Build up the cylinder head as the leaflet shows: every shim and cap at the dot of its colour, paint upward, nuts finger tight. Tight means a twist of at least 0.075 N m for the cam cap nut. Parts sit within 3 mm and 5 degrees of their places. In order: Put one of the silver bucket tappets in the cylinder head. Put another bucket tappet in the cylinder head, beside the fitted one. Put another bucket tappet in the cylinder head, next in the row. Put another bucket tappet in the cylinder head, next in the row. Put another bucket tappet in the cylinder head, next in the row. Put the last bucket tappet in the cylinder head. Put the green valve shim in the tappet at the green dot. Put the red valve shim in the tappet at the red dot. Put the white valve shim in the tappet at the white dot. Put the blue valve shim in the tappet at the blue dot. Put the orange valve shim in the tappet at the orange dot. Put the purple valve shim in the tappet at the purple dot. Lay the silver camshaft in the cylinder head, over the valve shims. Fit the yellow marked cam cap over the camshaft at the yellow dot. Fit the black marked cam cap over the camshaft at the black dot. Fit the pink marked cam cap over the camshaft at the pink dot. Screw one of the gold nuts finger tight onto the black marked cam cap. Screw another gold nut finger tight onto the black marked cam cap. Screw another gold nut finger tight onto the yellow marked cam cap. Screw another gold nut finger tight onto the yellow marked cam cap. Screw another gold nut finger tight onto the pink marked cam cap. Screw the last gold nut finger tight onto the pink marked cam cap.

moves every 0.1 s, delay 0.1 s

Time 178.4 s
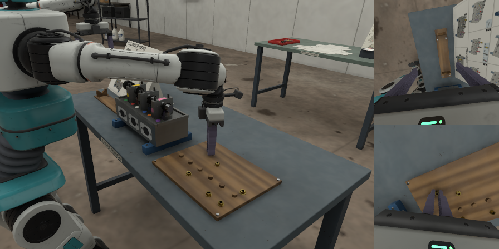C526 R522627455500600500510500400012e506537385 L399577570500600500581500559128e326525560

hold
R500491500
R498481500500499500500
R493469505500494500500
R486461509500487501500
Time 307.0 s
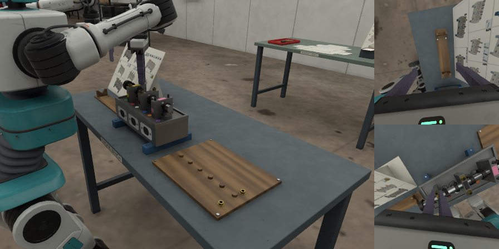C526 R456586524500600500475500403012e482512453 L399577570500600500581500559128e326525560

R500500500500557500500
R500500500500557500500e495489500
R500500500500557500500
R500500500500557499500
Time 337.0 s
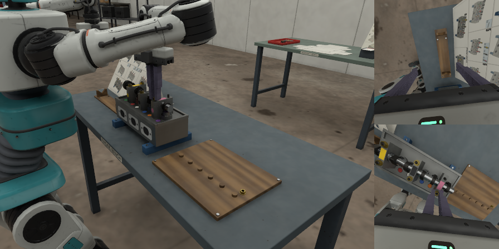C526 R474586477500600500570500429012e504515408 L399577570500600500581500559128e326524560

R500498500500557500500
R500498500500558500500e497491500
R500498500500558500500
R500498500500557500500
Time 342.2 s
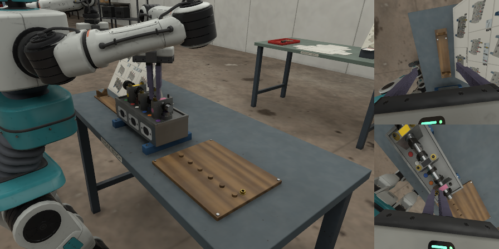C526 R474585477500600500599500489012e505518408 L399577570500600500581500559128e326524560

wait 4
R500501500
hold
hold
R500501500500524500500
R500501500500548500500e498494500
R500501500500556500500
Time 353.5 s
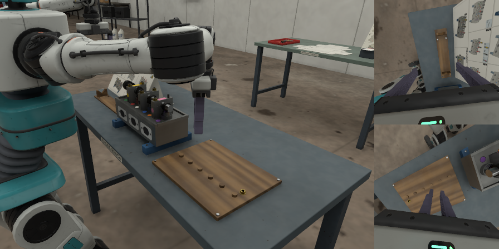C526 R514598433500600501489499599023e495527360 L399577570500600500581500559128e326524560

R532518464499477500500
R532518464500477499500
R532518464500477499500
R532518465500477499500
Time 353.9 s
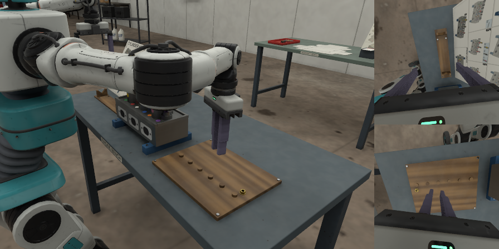C526 R528607417499600500455499589023e490533352 L399577570500600500581500559128e326524560

R531519466500478499500
R526524471500481499500
R520528478500485500500
R512525488499492500500
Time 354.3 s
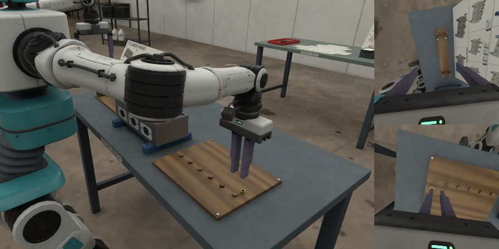C526 R539617404499600501432499573023e489535350 L399577570500600500581500559128e326524560

R505519496499497499500
R501510500
hold
hold
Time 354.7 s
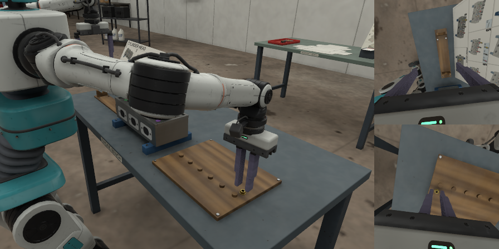C526 R540622403500600500430500571023e490535351 L399577570500600500581500559128e326524560

hold
hold
R500505500
R500510501
R500511501
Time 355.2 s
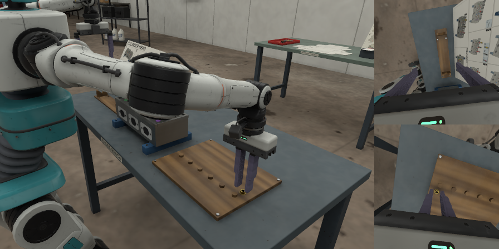C526 R540624403500600500430500571023e490535352 L399577570500600500581500559128e326524560

R500509500
hold
R500501500
R500500500501500500478
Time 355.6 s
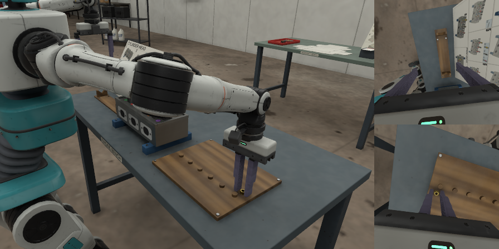C526 R540627403500600500430500571023e491535353 L399577570500600500581500559128e326524560

hold
hold
hold
hold
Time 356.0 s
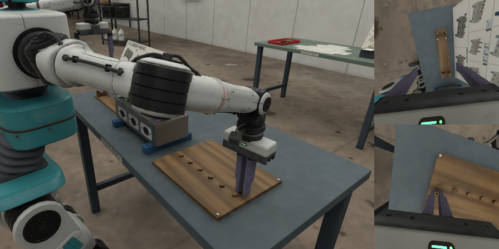C526 R540627403500600501430499571012e491535352 L399577570500600500581500559128e326524560

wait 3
R500490501500499500500
R499480503500497500500
R492474511499485500500
R485472521499472500500
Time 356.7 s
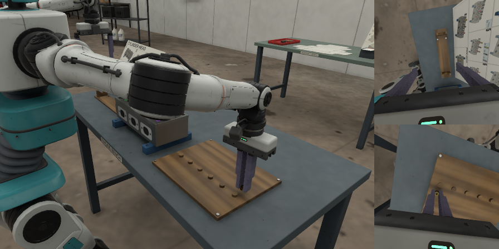C526 R540621404500600501427500568012e490535351 L399577570500600500581500559128e326524560

R481475529500463500500
R478480532500457501500
R477483533500455501500
R477483534500455501500
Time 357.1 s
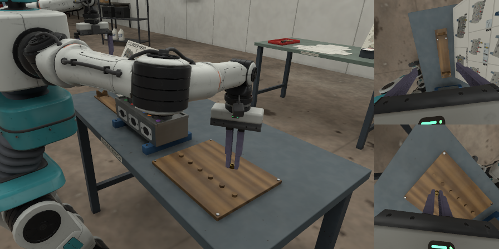C526 R532612415500600500403500524012e491534353 L399577570500600500581500559128e326524560

R477483534500455501500
R477483534500455500500
R477483534500455500500
R477483534500455501500
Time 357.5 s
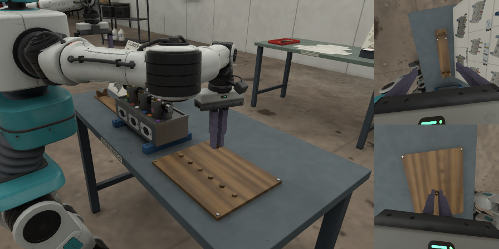C526 R522604430501600500410500456012e496530360 L399577570500600500581500559128e326524560

R477483534500455501500
R477483534500454501500
R477483534500454500500e509485527
R477483533500455500500
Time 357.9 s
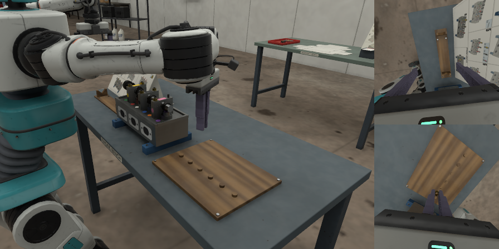C526 R511595447500600499468499405012e502524375 L399577570500600500581500559128e326524560

R478482534500455501500
R478483534500455501500
R477483534500455500500
R477483534501455500500e502487534
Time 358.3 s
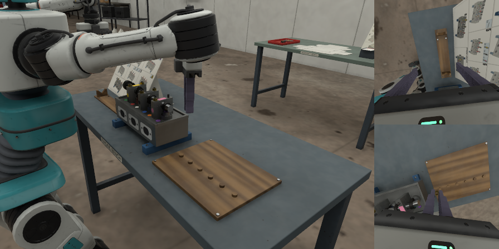C526 R501588462500600499536499407012e505519390 L399577570500600500581500559128e326524560

R477483534500455501500e500487534
R478484533500455501500e499491535
R478487532500457500500e498494534
R480492530501462500500e497496531
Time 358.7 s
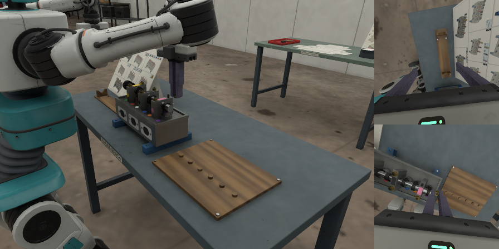C526 R492581475500600499583500444012e504515402 L399577570500600500581500559128e326524560

R486502521501474500500e498501521
R493510511500486500500e500505511
R498509504500494500500e500503504
R500503501
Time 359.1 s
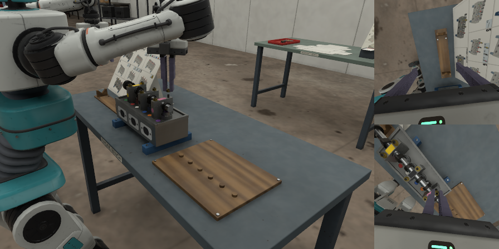C526 R485582485500600499599500483012e504515412 L399577570500600500581500559128e326524560

hold
hold
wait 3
R500503500
R500506500
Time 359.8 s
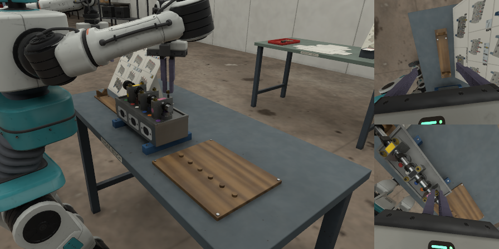C526 R485582485500600500599500483012e504515412 L399577570500600500581500559128e326524560

R500508500
R500507501
hold
hold
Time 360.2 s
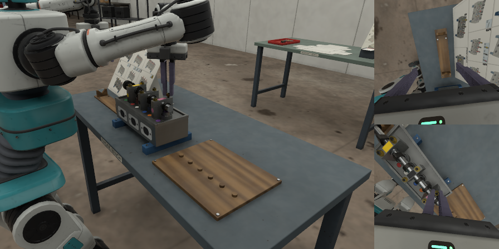C526 R485585485500600500599500483012e504516412 L399577570500600500581500559128e326524560

R500501500501525500500
R500501500501550500500
R500501500500557500500e498492500
R500501500500558501500
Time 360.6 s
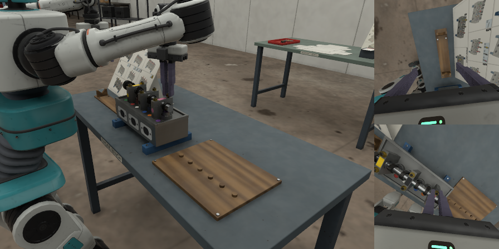C526 R485585485500600500580500440012e503514412 L399577570500600500581500559128e326524560

R500501500500559500500
R500500500500558500500
R500500500500558500500e497491500
R500500500500559500500
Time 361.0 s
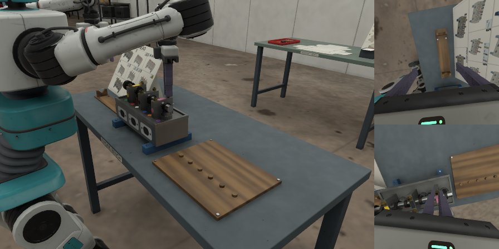C526 R485585485500600500515500401012e503513412 L399577570500600500581500559128e326524560

R500500500500558500500
R500500500500558500500e497491500
R500500500500558500500
R500500500500558500500
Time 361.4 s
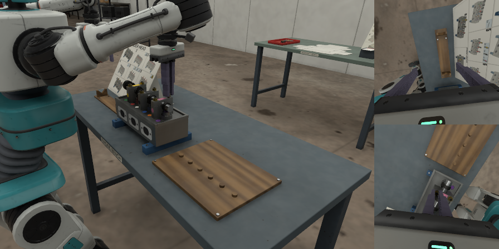C526 R485585485500600500432500426012e502509412 L399577570500600500581500559128e326524560

R500500501500559500500e496490501
R500500501500559500500
R500500501500558499500
R500500500500558499500
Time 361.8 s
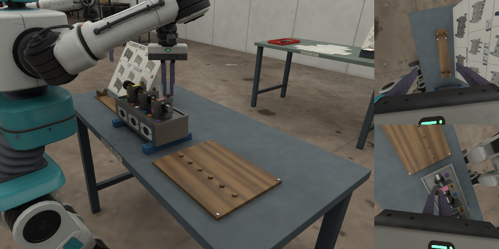C526 R485585485499600500400499507012e500505412 L399577570500600500581500559128e326524560

R500500500500558500500e494488501
R500500500500558500500
R500500500500559499500
R500500500500559499500
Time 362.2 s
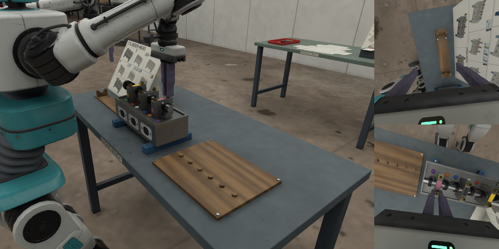C526 R485585485499600500451500587012e497499413 L399577570500600500581500559128e326524560

R500500500500558500500e491486503
R500500500500558500500e494491503
R500500500499558500500
R501500500500555500510e497495502
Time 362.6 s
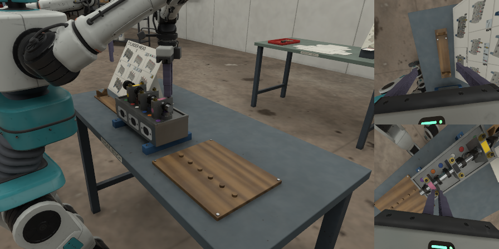C526 R485585485500600500537500593012e495495414 L399577570500600500581500559128e326524560

R500500500500534500507
R500500500500512500500
hold
R500500500500496500500
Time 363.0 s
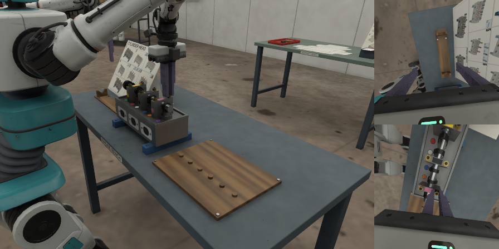C526 R485585485500600500572500570022e494494414 L399577570500600500581500559128e326524560

R500500500500475500500
R500500500500454500500
R501500500500445500500
R501500500500443500500
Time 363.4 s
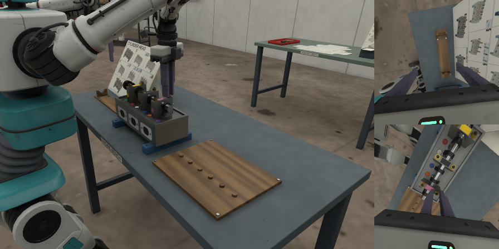C526 R485585485500600500533500595019e497498413 L399577570500600500581500559128e326524560

R500500500500442500500e505509499
R500500500500443500500
R499500500500443500500
R500501500500443500500
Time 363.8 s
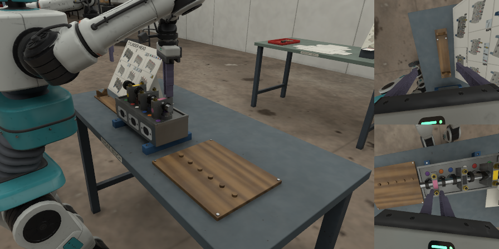C526 R485585485500600500449500586019e499503413 L399577570500600500581500559128e326524560

R500500500500443500500e504509499
R500500500500443500500
R500500500500442500500
R500500500500442501500e503508499
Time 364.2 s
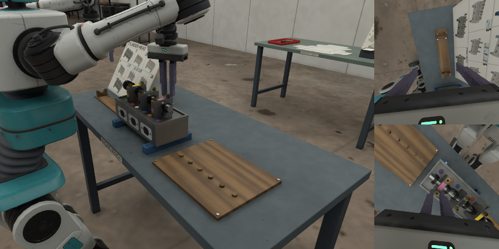C526 R485585485500600500401500516019e501508412 L399577570500600500581500559128e326524560

R500500500500443501500
R500500500500443500500
R500501500500443500500
R500500500500443500500e502505500
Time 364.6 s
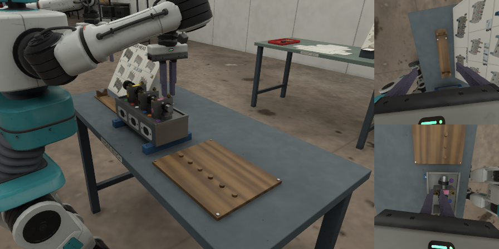C526 R485585485500600500425500434019e502511412 L399577570500600500581500559128e326524560

R500500500500443500500
R500500500500443500500
R500500500500443500500
R500500500500443500500e501504500
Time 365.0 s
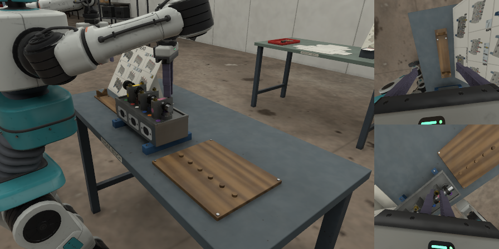C526 R485585485500600500502500400019e504515412 L399577570500600500581500559128e326524560

R500500500500443500500
R500500500500442500500
R500500500500442500500
R500500500500447500481e501504500
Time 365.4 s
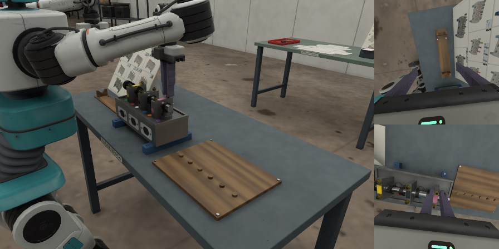C526 R485585485500600500571500429019e504516412 L399577570500600500581500559128e326524560

R500500500500468500500
R500500500500489500500
hold
hold
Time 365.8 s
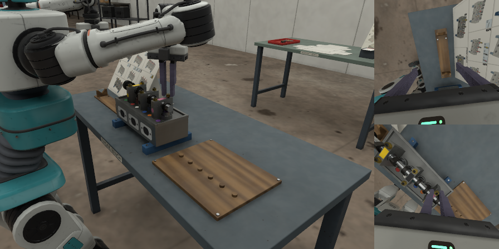C526 R485585485499600500596501473013e504518412 L399577570500600500581500559128e326524560

hold
hold
hold
R500500500500524500500
R500500500500548500500
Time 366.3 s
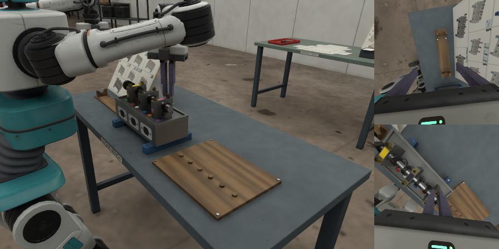C526 R485585485500600500591501459012e504517412 L399577570500600500581500559128e326524560

R500500500500556500500e498492501
R500500500499557500500
R500500500500558500500
R500500500500557500500e498494500
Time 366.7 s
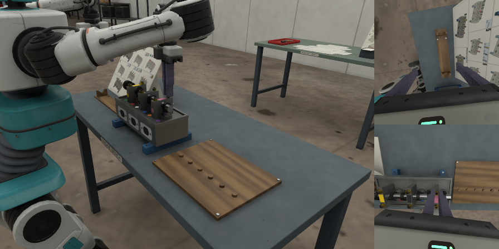C526 R485585485500600500528500404012e504515412 L399577570500600500581500559128e326524560

R500500500500557500500
R500500500500557500500e497491500
R500500500500557500500
R500500500500558500500
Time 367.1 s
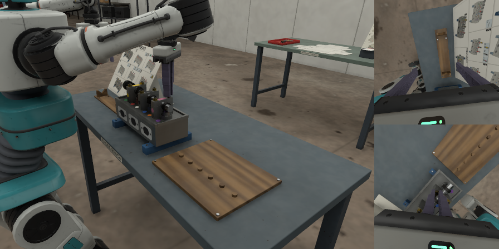C526 R485585485500600500445500417012e503511412 L399577570500600500581500559128e326524560

R500500500500558500500
R500500500500557500500e497491501
R500500500500557500500
R500500500500557500500
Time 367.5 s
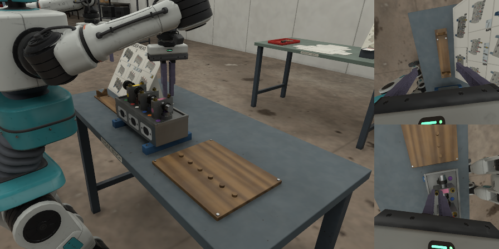C526 R485585485500600500402500478012e502509412 L399577570500600500581500559128e326524560

R500500500500557500500e496491501
R500500500500557500500
R500500500499557500500
R500500500499557500500e494488502
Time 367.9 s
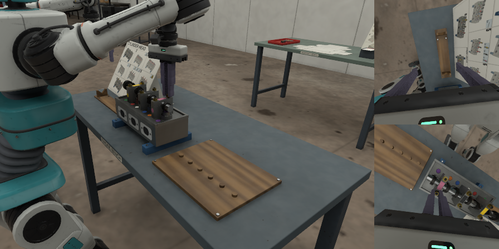C526 R485585485499600500428500569012e500505412 L399577570500600500581500559128e326524560

R500500500500558500500
R500500500500558499500
R500500500500557500500
R500500500500557500500e493487503
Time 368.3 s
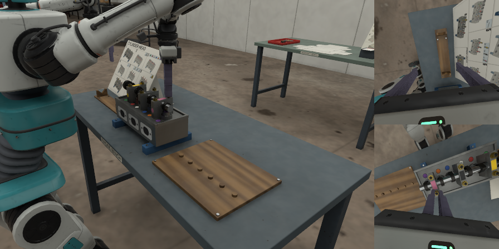C526 R485585485499600500507500600012e497500413 L399577570500600500581500559128e326524560

R500500500500557500500
R500500500499553500510
R500500500499533500507
hold
